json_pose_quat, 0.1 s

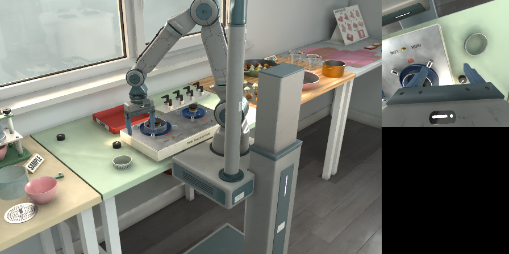R 337 228 115, 0 -1 -100, 17 99 -1, 91. Base. Camera -801 1013 795, 66 -61 -44, -69 -73 -1
{"arm": {"position": [0.337, 0.228, 0.115], "rotation": [0.002, -0.086, -0.996, 0.004], "gripper": 0.091}, "base": [0.000, 0.000, 0.000]}

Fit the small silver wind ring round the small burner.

{"arm": {"position": [0.329, 0.279, 0.096], "rotation": [0.002, -0.086, -0.996, 0.001]}}
